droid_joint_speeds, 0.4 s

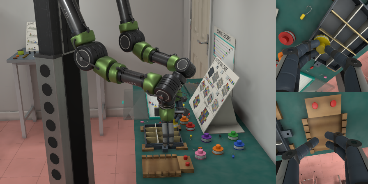R joints 3 18 65 30 -101 58, 546 -200 101, 6 -7 -100, 49 -87 9, 13, tips 0 -16 146, 12 14 147, -12 15 146. L joints -16 9 74 38 -93 75, 460 44 84, 0 0 -100, -49 -87 0, 9, tips 0 13 145, 12 -13 147, -12 -13 147. Torso joints 814. Base. Camera 1071 -1347 721, -47 83 -32, 87 48 -3

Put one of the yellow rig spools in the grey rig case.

[0.00, 0.00, 0.00, 0.00, 0.00, 0.00, 0.90, 0.000, 0.000, 0.000, 0.000, 0.000, 0.000, 0.000, 0.000, 0.000, -0.02, 0.00, -0.04, -0.04, 0.06, -0.01, 1.00, 0.000, 0.000, 0.000, 0.000, 0.003, -0.001, 0.000, 0.002, -0.001, 0.000, 0.000, 0.000, 0.000]
